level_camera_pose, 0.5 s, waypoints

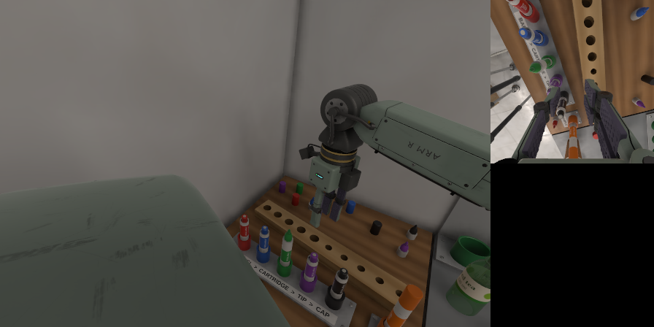R 175 371 389, 0 100 0, 82 0 57, 38. Base. Camera 1364, 0 52 85, 100 0 0
R544593347500600500582500557038 B500500500

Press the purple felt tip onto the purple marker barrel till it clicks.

R589612355501600501582499557038
